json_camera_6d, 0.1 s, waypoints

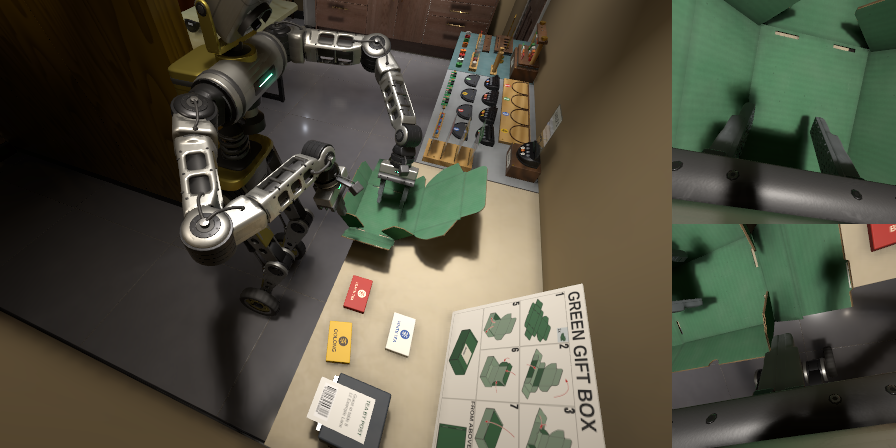R 16 -38 843, 27 55 79, -36 82 -45, 0. L 173 -71 966, -16 86 48, -93 -29 21, 60. Base. Camera 1574, 2 -63 -78
{"right": {"position": [0.016, -0.038, 0.843], "rotation": [0.893, 0.166, -0.418, -0.361, 0.819, -0.446], "gripper": 0.000}, "left": {"position": [0.173, -0.071, 0.966], "rotation": [-0.322, 0.418, -0.849, -0.933, -0.290, 0.211], "gripper": 0.060}, "base": [0.000, 0.000, 0.000]}

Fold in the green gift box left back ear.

{"right": {"position": [0.066, -0.066, 0.850], "rotation": [0.918, 0.201, -0.343, -0.358, 0.792, -0.495], "gripper": 0.032}, "left": {"position": [0.181, -0.114, 0.937], "rotation": [-0.249, 0.431, -0.867, -0.955, -0.258, 0.146], "gripper": 0.055}, "base": [0.000, 0.000, 0.000]}
